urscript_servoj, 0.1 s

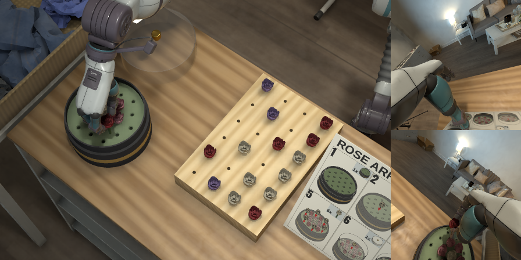R joints 5 90 50 85 86 -72 4, 663 -763 203, 1 1 -100, 99 -17 1, 15, tips 21 33 153, 23 81 154, 9 55 79. L joints 116 8 -42 89 36 -115 47, 831 -53 295, 0 0 -100, -100 0 0, 119, tips 21 13 152, 30 -130 154, 6 -130 154. Torso joints 283. Camera 1223 -335 1441, -43 -16 -89, -30 95 -3
servoj([0.0943, 1.5700, 0.8694, 1.4777, 1.5038, -1.2539, 0.0716]) # right
rq_move(224) # right
set_thumb([0.021, 0.033, 0.153]) # right
set_index([0.023, 0.081, 0.154]) # right
set_middle([0.009, 0.055, 0.079]) # right
servoj([2.0189, 0.1386, -0.7322, 1.5517, 0.6222, -2.0062, 0.8152]) # left
rq_move(0) # left
set_thumb([0.021, 0.013, 0.152]) # left
set_index([0.030, -0.130, 0.154]) # left
set_middle([0.006, -0.130, 0.154]) # left
set_torso([0.283])

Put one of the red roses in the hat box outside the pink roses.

servoj([0.0955, 1.5910, 0.8509, 1.3741, 1.4942, -1.2375, 0.0459]) # right
rq_move(255) # right
set_thumb([0.022, 0.043, 0.151]) # right
set_index([0.024, 0.070, 0.152]) # right
